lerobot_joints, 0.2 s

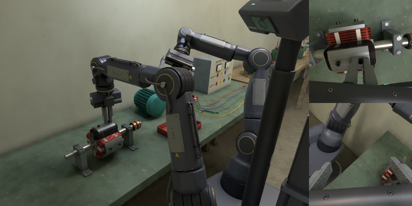R joints 11 18 44 72 24 98 75, 348 -29 330, -36 71 -60, 66 65 37, 110. L joints -49 38 -62 67 14 90 160, 510 180 169, 0 0 -100, -23 -97 0, 8. Torso joints 317. Base. Camera -183 600 599, 65 -64 -41, -70 -71 1
{"right_j1.pos": 10.5, "right_j2.pos": 17.6, "right_j3.pos": 44.1, "right_j4.pos": 72.0, "right_j5.pos": 23.7, "right_j6.pos": 98.1, "right_j7.pos": 75.1, "right_grip.pos": 100, "left_j1.pos": -48.7, "left_j2.pos": 38.2, "left_j3.pos": -62.4, "left_j4.pos": 67.1, "left_j5.pos": 13.5, "left_j6.pos": 90.1, "left_j7.pos": 160.1, "left_grip.pos": 8, "t1.pos": 317.4, "forward.pos": 0.0, "left.pos": 0.0, "turn_left.pos": 0.0}

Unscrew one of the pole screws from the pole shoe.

{"right_j1.pos": 10.5, "right_j2.pos": 17.6, "right_j3.pos": 44.0, "right_j4.pos": 72.1, "right_j5.pos": 23.7, "right_j6.pos": 98.1, "right_j7.pos": 75.0, "right_grip.pos": 100, "left_j1.pos": -49.6, "left_j2.pos": 39.5, "left_j3.pos": -65.1, "left_j4.pos": 66.9, "left_j5.pos": 15.6, "left_j6.pos": 90.6, "left_j7.pos": 170.9, "left_grip.pos": 21, "t1.pos": 317.5, "forward.pos": 0.1, "left.pos": -0.1, "turn_left.pos": 0.0}
